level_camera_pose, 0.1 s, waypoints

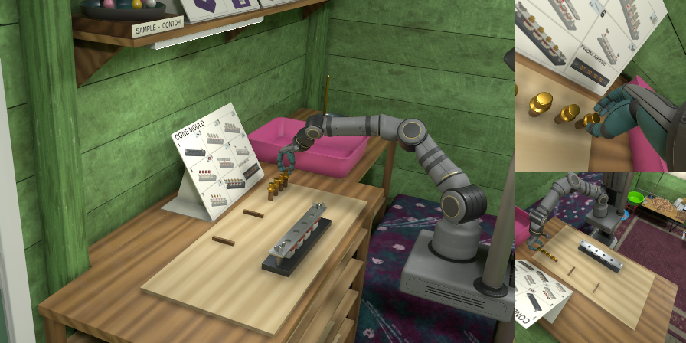R 142 778 1854, 1 100 0, -67 0 75, 23, tips 13 21 105, 18 57 105, 4 58 105. Base. Camera 854, 2 39 92, 100 -5 0
R536694714501600500433500575023t500500500i500500500m500500500 B500500500

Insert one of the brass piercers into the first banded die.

R536696714500600500434500575013t500505500i500494500m500494500 B500499500
